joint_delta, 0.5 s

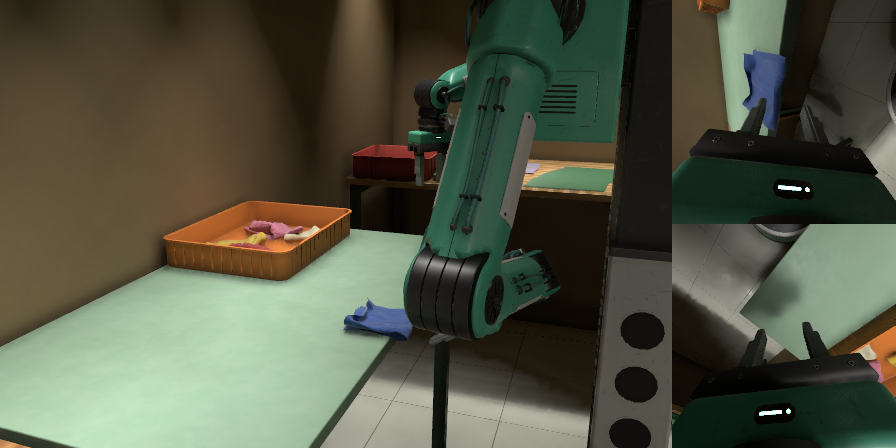R joints 34 84 -63 133 -114 72 87, 348 -382 178, 1 1 -100, 58 81 1, 54. L joints 8 35 -102 115 -55 -92 15, 227 111 10, 84 0 -54, -54 0 -84, 51. Torso joints 788. Base. Camera -27 1189 489, 36 -90 -26, -93 -37 -1

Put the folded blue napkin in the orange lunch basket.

R500500500500499500500500 L524501519492531525497500 B500500500
